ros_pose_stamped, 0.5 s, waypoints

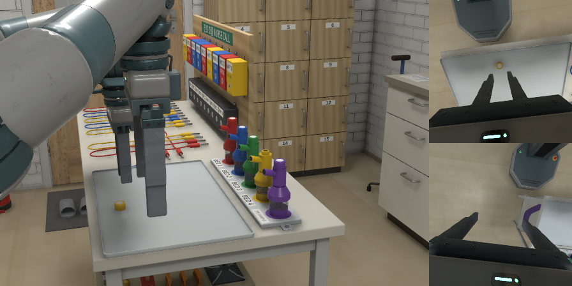R 445 -348 251, 0 0 -100, 0 100 0, 128. L 435 130 88, 1 0 -100, -6 100 0, 40. Base. Camera 379 -1045 540, 21 93 -31, 97 -23 -1
right_pose: {position: {x: 0.4452, y: -0.3483, z: 0.2506}, orientation: {x: 0.000, y: -1.000, z: 0.000, w: 0.001}}
right_gripper: {position: 0.1280}
left_pose: {position: {x: 0.4349, y: 0.1295, z: 0.0882}, orientation: {x: -0.028, y: 1.000, z: -0.002, w: 0.007}}
left_gripper: {position: 0.0398}
base: {forward: 0.0000, left: 0.0000, turn_left: 0.000}

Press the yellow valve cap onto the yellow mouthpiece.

right_pose: {position: {x: 0.4455, y: -0.3485, z: 0.2507}, orientation: {x: 0.000, y: -1.000, z: 0.001, w: 0.001}}
left_pose: {position: {x: 0.4180, y: 0.1273, z: 0.0702}, orientation: {x: -0.027, y: 1.000, z: 0.001, w: -0.001}}
left_gripper: {position: 0.0390}
base: {forward: -0.0003, left: 0.0002, turn_left: 0.000}
